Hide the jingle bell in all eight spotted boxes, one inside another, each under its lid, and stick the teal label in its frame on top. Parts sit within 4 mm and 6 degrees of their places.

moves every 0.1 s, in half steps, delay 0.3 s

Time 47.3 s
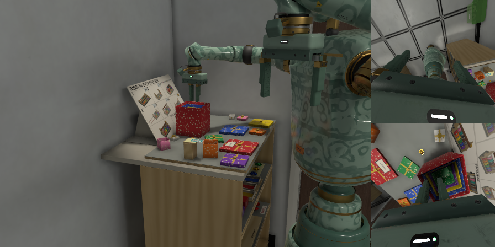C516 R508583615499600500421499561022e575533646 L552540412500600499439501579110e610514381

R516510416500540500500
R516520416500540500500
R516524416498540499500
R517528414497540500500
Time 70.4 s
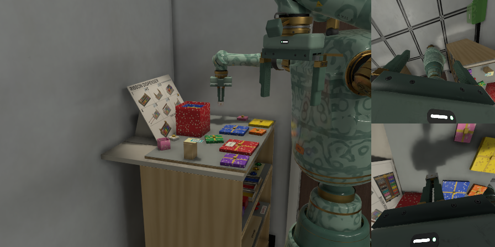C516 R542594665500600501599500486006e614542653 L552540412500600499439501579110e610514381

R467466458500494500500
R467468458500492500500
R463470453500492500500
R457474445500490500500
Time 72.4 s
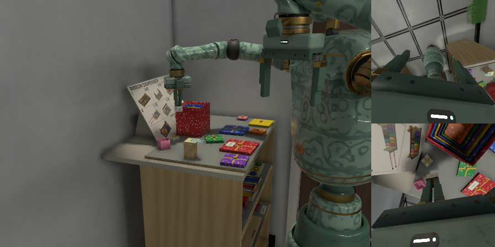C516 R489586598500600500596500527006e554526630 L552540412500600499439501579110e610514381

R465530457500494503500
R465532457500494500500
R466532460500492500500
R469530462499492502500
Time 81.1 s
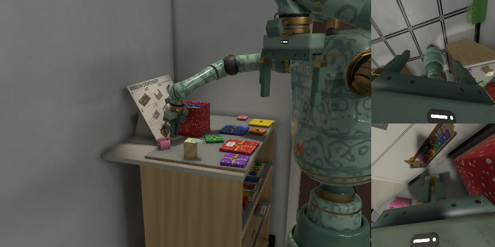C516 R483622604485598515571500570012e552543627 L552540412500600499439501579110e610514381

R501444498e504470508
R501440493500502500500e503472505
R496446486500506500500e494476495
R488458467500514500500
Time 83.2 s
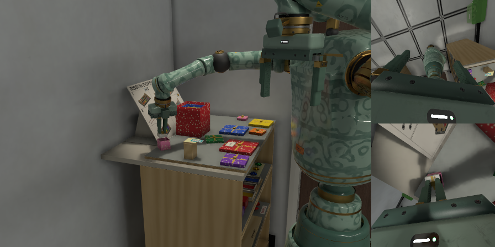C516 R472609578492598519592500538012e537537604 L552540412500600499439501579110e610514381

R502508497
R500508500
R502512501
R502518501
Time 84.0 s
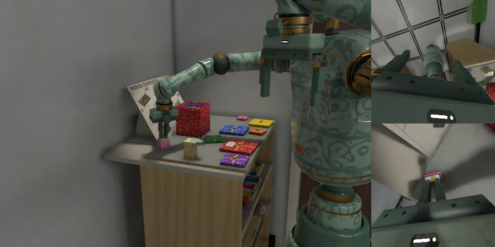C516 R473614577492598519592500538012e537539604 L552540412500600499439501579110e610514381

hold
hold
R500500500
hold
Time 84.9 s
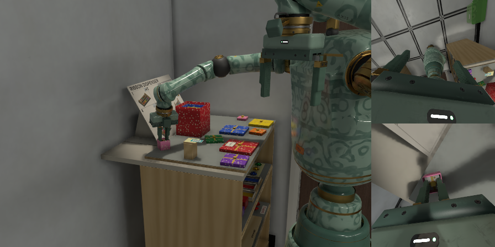C516 R473618576492598519592500538020e537541603 L552540412500600499439501579110e610514381

R503500500491500495500
R502500501488500496500
R500500500487500494500
R500500500487500494500
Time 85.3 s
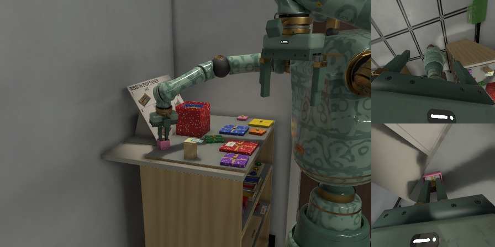C516 R473618576493598517592500539016e537542603 L552540412500600499439501579110e610514381

R502500501487500494500
R503498500487500494500
R501498498490500497500
R501498498494500498508
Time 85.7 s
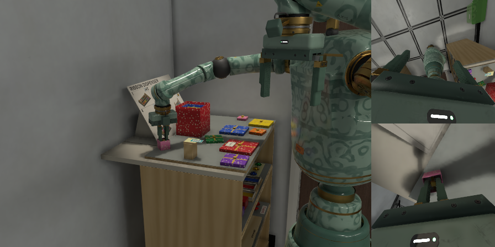C516 R473618576497600507592500539016e537543604 L552540412500600499439501579110e610514381

R500498500496500499500
hold
hold
hold
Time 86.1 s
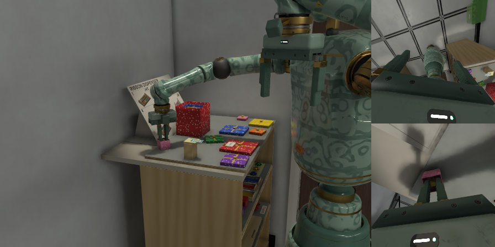C516 R473618576500600501592500539016e538544605 L552540412500600499439501579110e610514381

hold
R502492501
R502486501
R500482500
R501482498
R502488501
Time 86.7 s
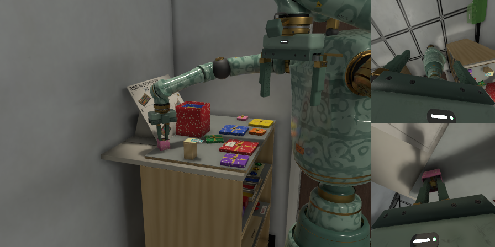C516 R473617576500600500592500539020e538544605 L552540412500600499439501579110e610514381

R502494501
hold
hold
hold
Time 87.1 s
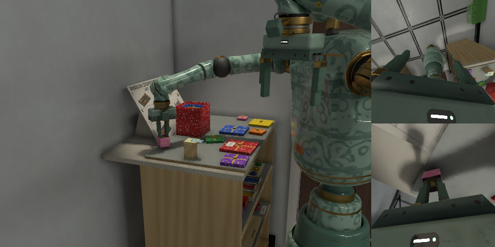C516 R473614576500600500592500539020e538542606 L552540412500600499439501579110e610514381

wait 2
B499501500
B498502500
B498504500
B497505500
B496506500
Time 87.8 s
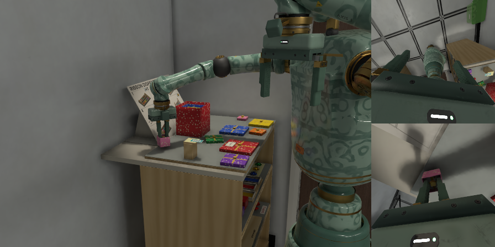C516 R473614576500600500592500539020e538542606 L552540412500600499439501579110e610514381

B495507500
B495508500
B495508500
B494508500
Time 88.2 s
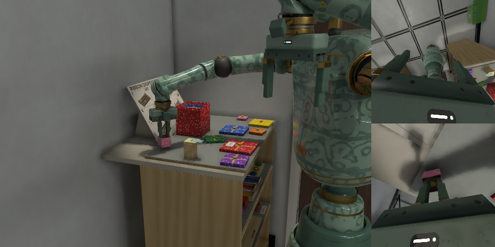C516 R475614574500600500592500539020e540542604 L553540410500600499439501579110e612514379

B494509500
B494509500
B495509500
B495508500
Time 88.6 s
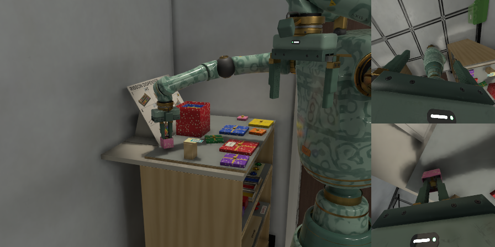C516 R477614571500600500592500539020e542542601 L556540407500600499439501579110e615514376

B495508500
B495507500
B496506500
B496505500
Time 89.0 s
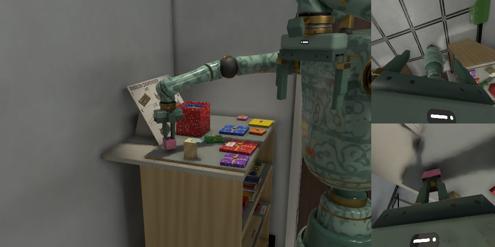C516 R480614568500600500592500539020e545542597 L559540403500600499439501579110e617514373

B497504500
B498503500
hold
B499502500
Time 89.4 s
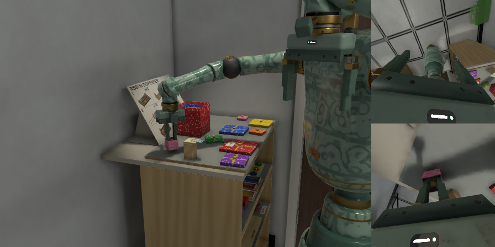C516 R482614565500600500592500539020e547542595 L561540401500600499439501579110e619514370

B498504500
B496505499
hold
hold
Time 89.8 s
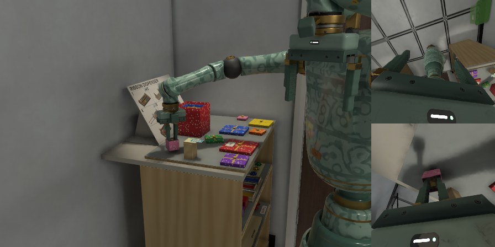C516 R483614565500600500592500539020e548542594 L562540400500600499439501579110e620514369

hold
hold
hold
hold
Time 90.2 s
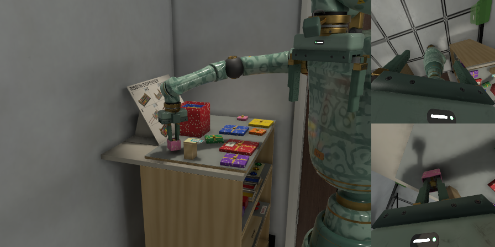C516 R485614563500600500592500539020e549542593 L563540399500600499439500580110e621514368

hold
hold
hold
hold
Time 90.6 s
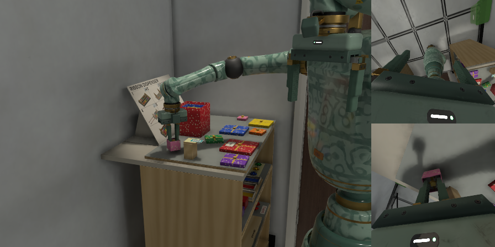C516 R485614563500600500592500539020e549542593 L563540399500600499439501580110e621514368

R503492505500498500500
R506484512500496500500
R507474521500494500500
R508468525500492500500
R512466527500492500500
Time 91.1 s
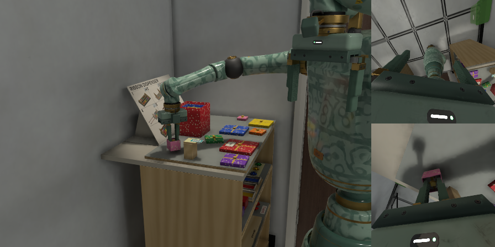C516 R485614564500600500592500539020e549542594 L563540399500600499439501580110e621514368

R512468527500492500500
R510468529500490500500
R512468527500490500500
R512468527500492500500
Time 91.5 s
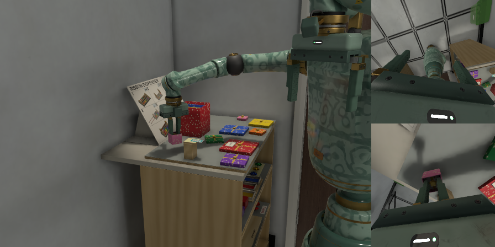C516 R486608569500600500590500544020e552539599 L563540399500600499439501580110e621514368

R509466527500492500500
R510468529500490497500
R512468527498490499500
R512468530500492500500
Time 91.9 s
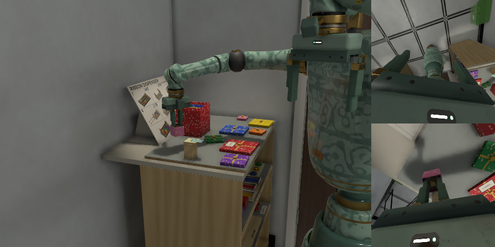C516 R488601575499600500587501550020e555536605 L563540399500600499439501580110e621514368

R512466530500490500500
R512466530500490500500
R512468530500490500500
R512470530501490498500
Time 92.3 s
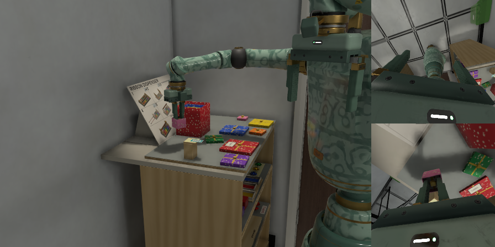C516 R490595581500600500583500556020e558533609 L563540399500600499439501580110e621514368

R512468533501490498500
R511466532500490500500
R512468533500490500500
R512468533500490500500
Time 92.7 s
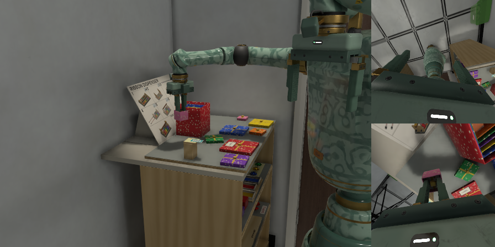C516 R492589586500600500579500561020e561531613 L563540399500600499439501580110e621514368

R514468534500490500500
R514468534500488500500
R514468537500488500500
R517472547500486500500
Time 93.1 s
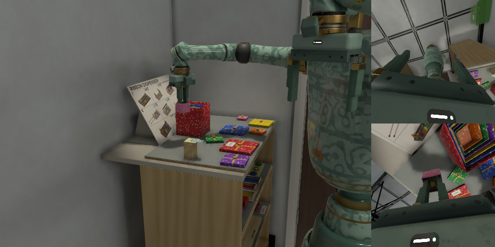C516 R495581594500600500574500568020e565529617 L563540399500600499439501580110e621514368

R521476560500480500500
R527484578501474498500
R532492592501470498500
R533502590500472500500
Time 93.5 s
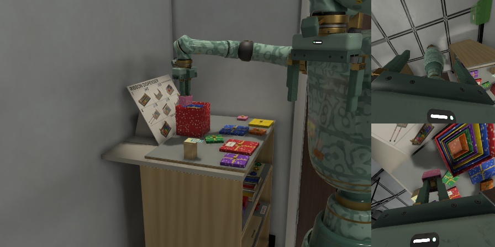C516 R497575601500600500568500573020e569527620 L563540399500600499439501580110e621514368

R527506578500476500500
R520514555500482500500
R512520533502490501500
R506524515502496501500
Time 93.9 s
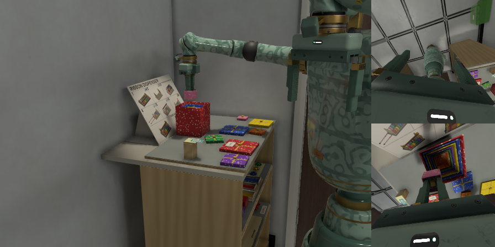C516 R504573620500600500551500586020e576528626 L563540399500600499439501580110e621514368

R503520505
R502512501
hold
hold
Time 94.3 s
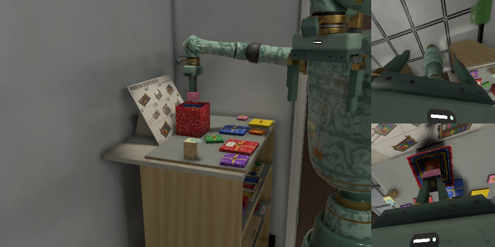C516 R506577629499600500543500590020e579530629 L563540399500600499439501580110e621514368

hold
hold
hold
R500498497
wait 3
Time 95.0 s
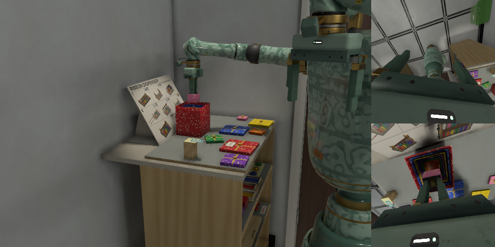C516 R507578629499600500543500590020e580531629 L563540399500600499439501580110e621514368

R496506502503500500500
R493516502
R496524502
R499528502
R502528501
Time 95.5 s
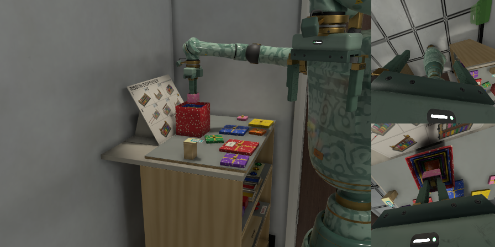C516 R506579629500600501543500590020e579531629 L563540399500600499439501580110e621514368

R502528501
R502530501
R500530500
R500530500
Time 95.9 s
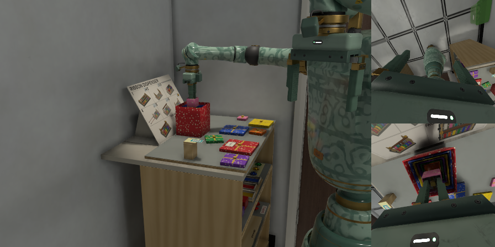C516 R505585629500600501543499590020e579533628 L563540399500600499439501580110e621514368

R500530500
R502530501
R500528500
R501528498
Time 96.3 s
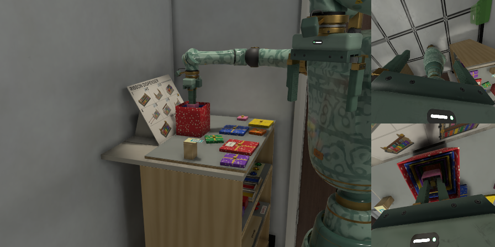C516 R505591629500600501543499590020e579535628 L563540399500600499439501580110e621514368

R501530498
R502530501
R502530501e498502499
R500528500
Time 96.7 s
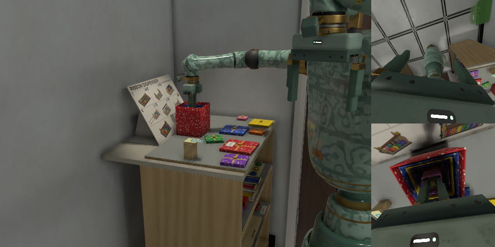C516 R505597629500600501543499590020e578537628 L563540399500600499439501580110e621514368

R500528500
R501530498
R500528500502500501500
R500522500
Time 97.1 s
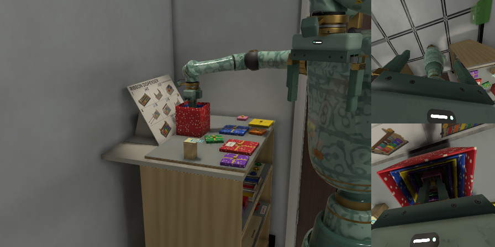C516 R505605629500600501543499590020e578538628 L563540399500600499439501580110e621514368

R502516501
R502510501
hold
hold
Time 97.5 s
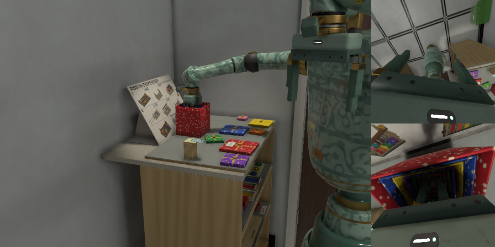C516 R505611629499600502543499590020e577540627 L563540399500600499439501580110e621514368

R501496498
R501492498
R501492498500498500500
R503496500
R503502500
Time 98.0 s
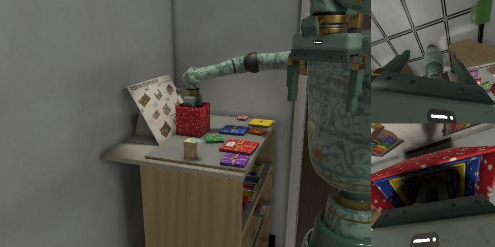C516 R506612629499600502543499590020e577541627 L563540399500600499439501580110e621514368

R502504501
R500504500
hold
hold
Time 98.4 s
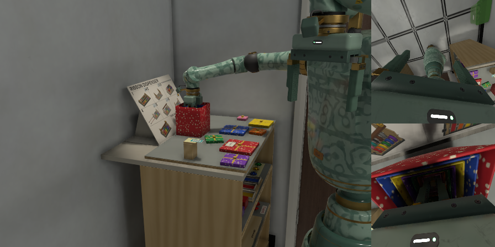C516 R506611629499600502542499591020e578541628 L563540399500600499439501580110e621514368

hold
R501500498500500500494
hold
hold
R502498501
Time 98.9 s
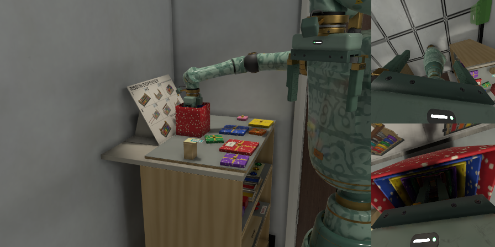C516 R506612629499600502542499591020e578541627 L563540399500600499439501580110e621514368

R502492501
R502482501
R500464500
R501442498
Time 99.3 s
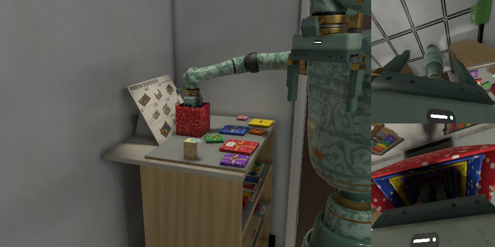C516 R506612629499600502542499591014e578541627 L563540399500600499439501580110e621514368

R501424498
R503412500
R506416502500502500514
R509434507500506500500
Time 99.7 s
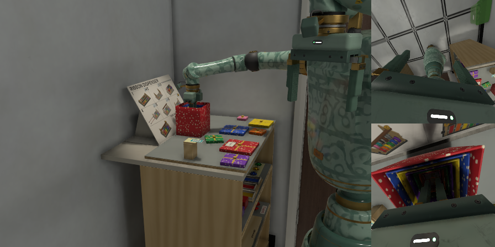C516 R506605629499600502542499591014e579539628 L563540399500600499439501580110e621514368

R519458515498512499500
R533476523498520499500
R545484533500528500500
R556486542500536500500
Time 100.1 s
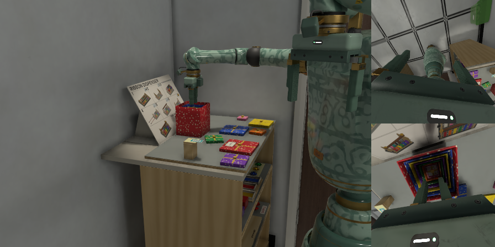C516 R507588629499600502544499590028e580534630 L563540399500600499439501580110e621514368

R561486546498538499500
R561486546498540499500
R561490546500540500500
R561496546500540500500
